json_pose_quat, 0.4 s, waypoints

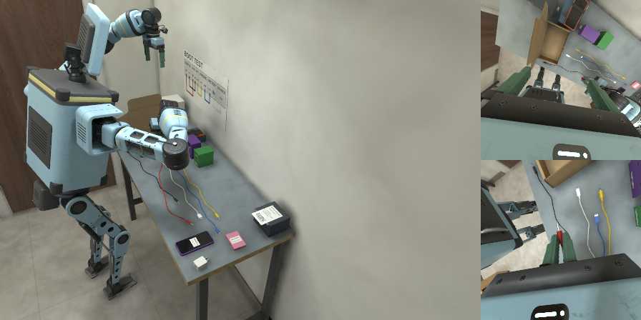R 291 -229 1059, -10 37 -92, 92 -33 -23, 9. L 429 -48 1367, 0 0 -100, 0 -100 0, 110. Base. Camera -460 -1399 1907, 63 53 -57, 68 -73 7
{"right": {"position": [0.291, -0.229, 1.059], "rotation": [0.186, -0.812, -0.550, -0.063], "gripper": 0.009}, "left": {"position": [0.429, -0.048, 1.367], "rotation": [0.001, -1.000, 0.000, -0.001], "gripper": 0.110}, "base": [0.000, 0.000, 0.000]}

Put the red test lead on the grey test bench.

{"right": {"position": [0.311, -0.158, 0.919], "rotation": [0.122, -0.788, -0.592, -0.116], "gripper": 0.000}}
